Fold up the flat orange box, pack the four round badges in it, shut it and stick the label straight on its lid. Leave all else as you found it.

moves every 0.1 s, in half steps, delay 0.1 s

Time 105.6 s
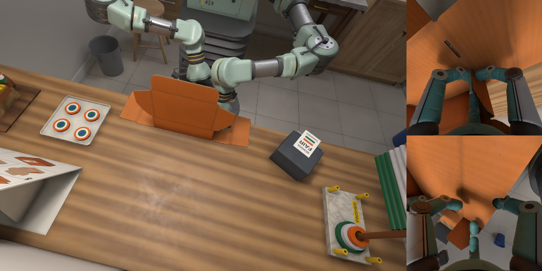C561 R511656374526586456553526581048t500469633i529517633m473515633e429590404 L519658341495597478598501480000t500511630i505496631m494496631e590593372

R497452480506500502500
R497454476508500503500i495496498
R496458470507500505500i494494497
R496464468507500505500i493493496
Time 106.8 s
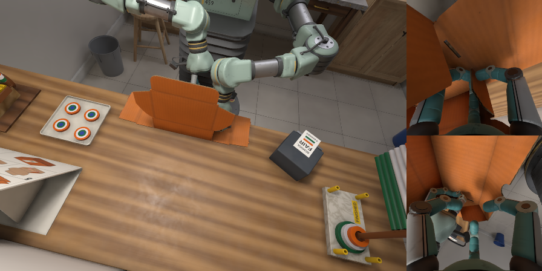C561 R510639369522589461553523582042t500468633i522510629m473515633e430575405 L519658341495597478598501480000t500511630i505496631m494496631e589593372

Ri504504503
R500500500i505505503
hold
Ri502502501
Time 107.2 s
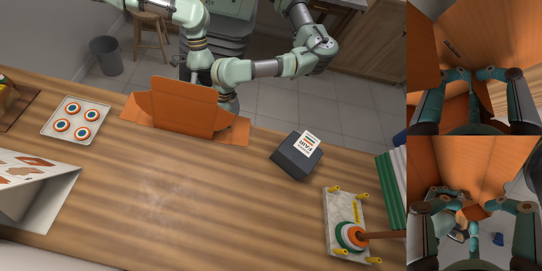C561 R510639369523589461552523582045t500468633i526514632m473515633e429575405 L519658341495597478598501480000t500511630i505496631m494496631e589593372

hold
hold
R503500500
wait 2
R500500500
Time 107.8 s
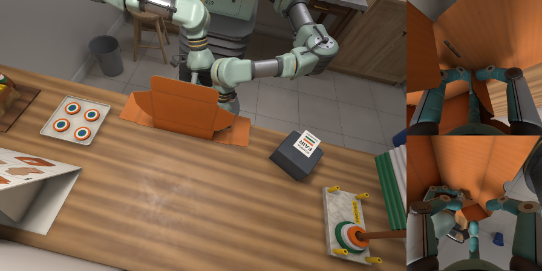C561 R511639369523589461552523582046t500468633i527516632m473515633e429575405 L519658341495597478598501480000t500511630i505496631m494496631e589593372

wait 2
R488492504516520487500t500497505i508505510m492505509
R476482510534538473500t500491511i509505512m491505511
R466476513545550464500t500490510m492504509e445528529
R464476513548550463500m497502504
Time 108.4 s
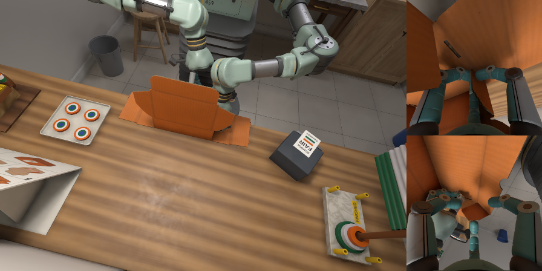C561 R508638371527591469565507575062t500462641i535520642m466520642e424578408 L519658341495597478598501480000t500511630i505496631m494496631e589593372

R466478513548550463500t500495503
R466478513548550463500t500499500
R466478513548550463500
R466478513548550463500
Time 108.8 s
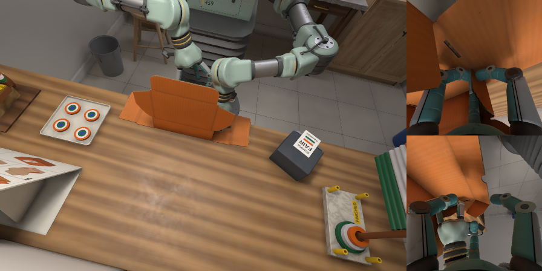C561 R503634374539591484582474552068t500457645i536521644m464521644e416583412 L519658341495597478598501480000t500511630i505496631m494496631e590593372

R465478515548550463500
R465480515547552465500
R466484513547552465500
R466488510548550463500
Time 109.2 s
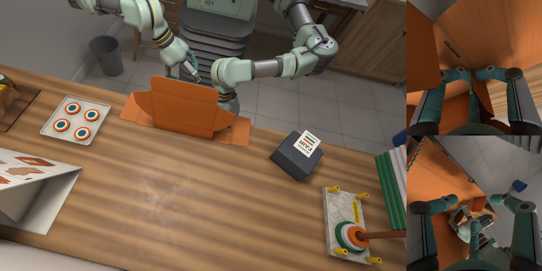C561 R497630377557582494582444511068t500458644i536521644m464521644e407591420 L519658341495597478598501480000t500511630i505496631m494496631e590593372

R465498505548550463500
R464506499548550463500
R463516493548550463500
R463522491548550463500
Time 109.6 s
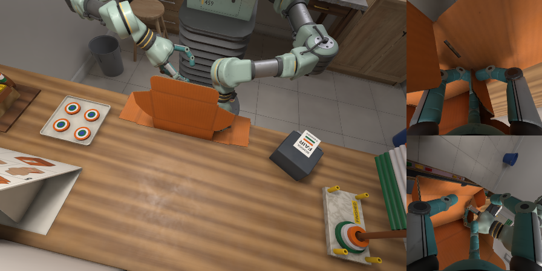C561 R491629378573568496564430467068t500458644i536521644m464521644e400600430 L519658341495597478598501480000t500511630i505496631m494496631e590593372

R463526491547550465500
R464526492547552465500
R463524491545552464500
R466522493544548465500
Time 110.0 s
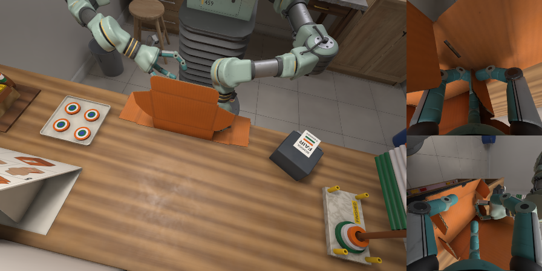C561 R484632377585552489531435431068t500458644i536521644m464521644e395609441 L519658341495597478598501480000t500511630i505496631m494496631e590593372

R476516495530532475500
R490506497515516489500
R500502497
hold
